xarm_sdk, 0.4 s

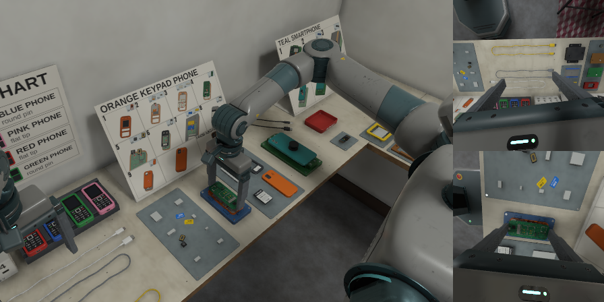R 531 -63 848, 0 0 -100, 99 -13 0, 109. L 576 429 1027, 0 0 -100, 0 100 0, 128. Base. Camera 134 476 1616, 44 -59 -67, -78 -63 4
right.set_servo_cartesian([530.8, -63.5, 847.5, -179.9, 0.1, 82.7])
right.set_gripper_position(726)
left.set_servo_cartesian([575.6, 429.5, 1026.6, -179.9, -0.1, -180.0])
left.set_gripper_position(850)
base.move(0.0, 0.0, 0.0)

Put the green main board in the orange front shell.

right.set_servo_cartesian([530.2, -63.0, 836.7, -179.9, 0.1, 82.7])
right.set_gripper_position(701)
left.set_servo_cartesian([575.5, 429.5, 1026.5, -179.9, -0.1, -180.0])
base.move(0.1, 0.1, 0.0)
